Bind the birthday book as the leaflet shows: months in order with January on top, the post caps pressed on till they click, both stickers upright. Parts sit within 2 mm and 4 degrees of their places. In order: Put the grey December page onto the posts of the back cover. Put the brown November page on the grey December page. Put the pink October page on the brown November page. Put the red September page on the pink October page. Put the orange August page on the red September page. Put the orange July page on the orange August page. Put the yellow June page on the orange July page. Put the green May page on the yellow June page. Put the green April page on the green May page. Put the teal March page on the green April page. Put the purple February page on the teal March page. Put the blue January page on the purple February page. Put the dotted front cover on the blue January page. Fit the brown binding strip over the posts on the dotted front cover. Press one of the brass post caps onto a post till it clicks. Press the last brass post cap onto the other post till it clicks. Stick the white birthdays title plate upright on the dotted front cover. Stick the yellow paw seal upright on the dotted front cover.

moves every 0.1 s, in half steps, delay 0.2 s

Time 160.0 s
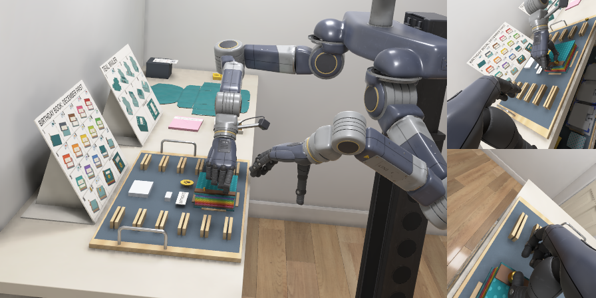C520 R516673649500600500494500400013t518527607i518567608m507543574r490540566l478539560e514604752 L544639586482597518570526433096t515512623i521394624m504394625r487393622l472396602e633636571

R502518502t500500501
R500514500
R500502500
R500490502
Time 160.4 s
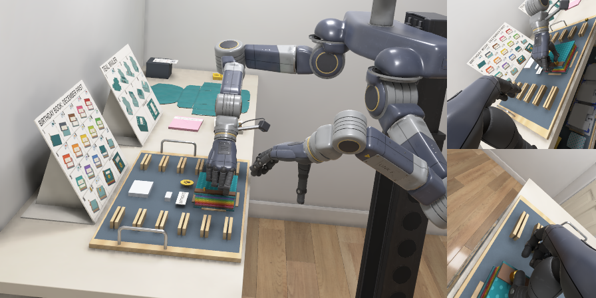C520 R516674650500600500494500400012t517528604i518567608m507543574r490540566l478539560e514604751 L544639587482597518570526433096t515512623i521394624m504394625r487393622l472396602e633636571

R501488516t500499503
R504492532
R504504530500500500500t499500500
R503516516t500500499
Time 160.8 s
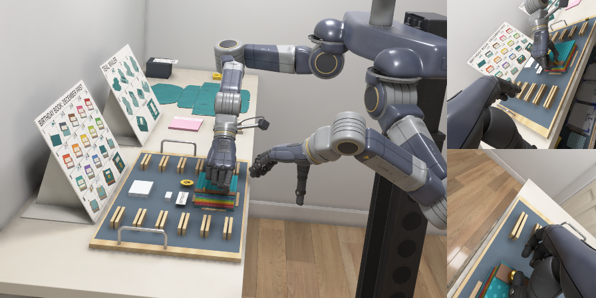C520 R515673651500600500494500400013t518527606i518567608m507543574r490541566l478539560e515603753 L544639586482597518570526433096t515512623i521394624m504394625r487393622l472396602e633636571

R502518504e500506498
R502514500e498500494
R502508500e500504500
Re500504500
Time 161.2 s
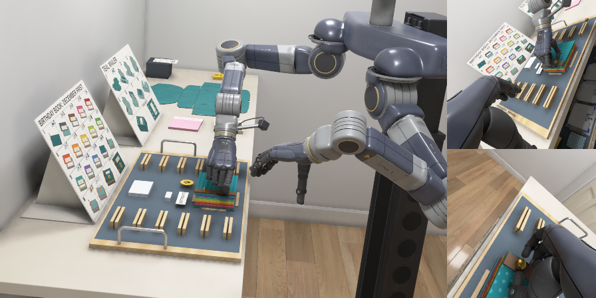C520 R516675655500600500494500400013t517527606i518567608m507543574r490541566l478539560e516604756 L544639586482597518570526433096t515512623i521394624m504394625r487393622l472396602e633636571

hold
hold
Rt500504500i500495500
R502500502t500505500
